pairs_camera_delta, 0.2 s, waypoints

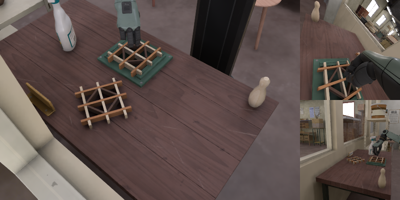R -63 -226 1017, -1 58 82, 9 81 -57, 0, tips 19 52 147, 32 62 150, 7 63 149, -14 52 66. Base. Camera 777, -2 -59 -80

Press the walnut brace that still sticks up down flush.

position x=-2 y=-2 z=+4 thumb thumb_x=+1 thumb_y=+0 thumb_z=-1 index index_x=+0 index_y=+0 index_z=+0 middle middle_x=+0 middle_y=+0 middle_z=+0 ring ring_x=+0 ring_y=-2 ring_z=+4 | base forward=+0 left=+0 turn_left=+0.0
